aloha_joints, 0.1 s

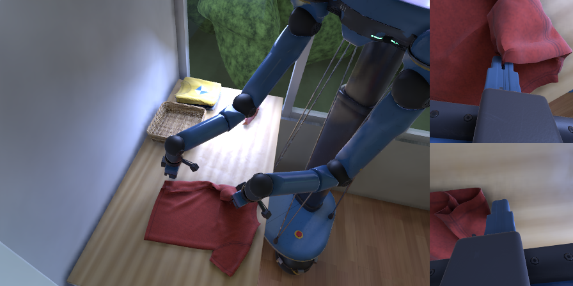R joints -3 34 56 -9 -88 44, 643 -218 29, 5 -16 -99, -65 -75 9, 0. L joints -13 10 98 19 -99 -73, 496 45 69, 6 -35 -94, -100 0 -6, 2. Torso joints 681. Base. Camera 883 456 1036, -37 -55 -75, -85 52 3
[-0.228, 0.176, 1.710, 0.335, -1.732, -1.279, 0.03, -0.060, 0.598, 0.971, -0.162, -1.528, 0.769, 0.00, 0.681, 0.000, 0.000, 0.000]

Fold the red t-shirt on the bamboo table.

[-0.189, 0.208, 1.638, 0.359, -1.743, -1.342, 0.01, -0.060, 0.599, 0.970, -0.162, -1.528, 0.769, 0.00, 0.681, 0.000, 0.000, 0.000]
